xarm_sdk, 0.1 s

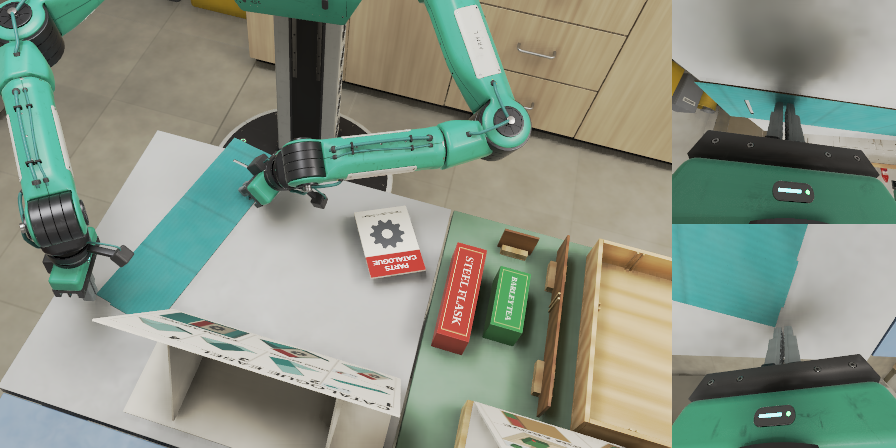R 778 -232 36, 6 -1 -100, 99 15 6, 3. L 491 -19 18, -21 -59 -78, 93 -36 2, 5. Base. Camera 1236 230 1053, -56 -5 -83, -16 99 5
right.set_servo_cartesian([777.7, -231.8, 36.2, 176.6, 1.3, 98.3])
right.set_gripper_position(23)
left.set_servo_cartesian([490.6, -19.4, 17.8, 178.6, 38.8, 67.9])
left.set_gripper_position(35)
base.move(0.0, 0.0, 0.0)

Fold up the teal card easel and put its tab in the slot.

right.set_servo_cartesian([778.8, -231.7, 30.0, 176.6, 1.2, 98.3])
right.set_gripper_position(50)
left.set_servo_cartesian([484.3, -21.3, 4.1, 180.5, 38.1, 68.5])
left.set_gripper_position(57)
base.move(-0.1, 0.0, 0.0)
